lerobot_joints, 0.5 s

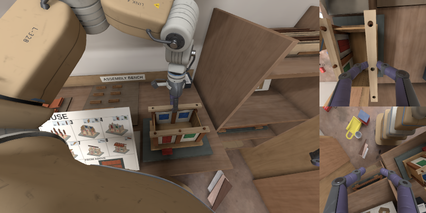R joints 145 45 -112 126 -84 41 76, 293 -296 287, -1 0 -100, 1 100 0, 34, tips 0 -25 146, 0 25 147. L joints 119 8 -112 93 -70 28 25, 391 109 184, -1 -2 -100, 86 51 -2, 15, tips 0 16 145, 0 -16 146. Torso joints 535. Base. Head 25 50. Camera 89 31 550, 58 27 -77, 42 -91 0
{"right_j1.pos": 145.0, "right_j2.pos": 44.7, "right_j3.pos": -111.6, "right_j4.pos": 125.8, "right_j5.pos": -83.8, "right_j6.pos": 40.9, "right_j7.pos": 76.3, "right_grip.pos": 27, "right_thumb_x.pos": 0.0, "right_thumb_y.pos": -25.3, "right_thumb_z.pos": 146.2, "right_index_x.pos": 0.0, "right_index_y.pos": 25.5, "right_index_z.pos": 146.7, "left_j1.pos": 119.2, "left_j2.pos": 7.6, "left_j3.pos": -111.8, "left_j4.pos": 92.9, "left_j5.pos": -69.8, "left_j6.pos": 27.8, "left_j7.pos": 25.3, "left_grip.pos": 12, "left_thumb_x.pos": 0.0, "left_thumb_y.pos": 15.6, "left_thumb_z.pos": 145.2, "left_index_x.pos": 0.0, "left_index_y.pos": -16.0, "left_index_z.pos": 146.2, "t1.pos": 535.4, "forward.pos": 0.0, "left.pos": 0.0, "turn_left.pos": 0.0, "pan.pos": 24.9, "tilt.pos": 50.0}

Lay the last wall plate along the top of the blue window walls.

{"right_j1.pos": 145.0, "right_j2.pos": 44.7, "right_j3.pos": -111.6, "right_j4.pos": 125.8, "right_j5.pos": -83.8, "right_j6.pos": 40.9, "right_j7.pos": 76.3, "right_grip.pos": 27, "right_thumb_x.pos": 0.0, "right_thumb_y.pos": -25.6, "right_thumb_z.pos": 146.2, "right_index_x.pos": 0.0, "right_index_y.pos": 25.4, "right_index_z.pos": 146.7, "left_j1.pos": 116.7, "left_j2.pos": 7.9, "left_j3.pos": -112.4, "left_j4.pos": 93.5, "left_j5.pos": -68.4, "left_j6.pos": 25.0, "left_j7.pos": 25.8, "left_grip.pos": 0, "left_thumb_x.pos": 0.0, "left_thumb_y.pos": -11.3, "left_thumb_z.pos": 131.2, "left_index_x.pos": 0.0, "left_index_y.pos": 23.9, "left_index_z.pos": 121.4, "t1.pos": 535.4, "forward.pos": 0.0, "left.pos": 0.0, "turn_left.pos": 0.0, "pan.pos": 24.8, "tilt.pos": 50.0}
